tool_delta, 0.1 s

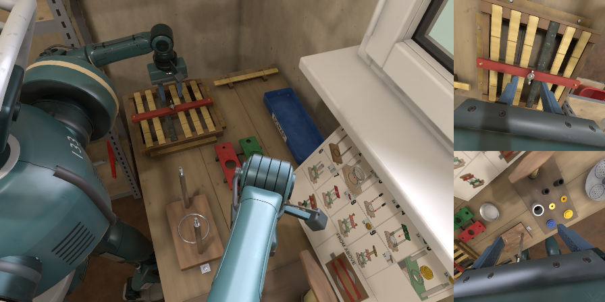R 57 573 226, 0 100 0, -2 0 -100, 110. L -171 735 780, 0 100 1, -94 0 -33, 44. Base. Camera 845, 1 80 60, 100 -1 0

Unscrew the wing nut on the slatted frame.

R500500500 L499501504 B500500500
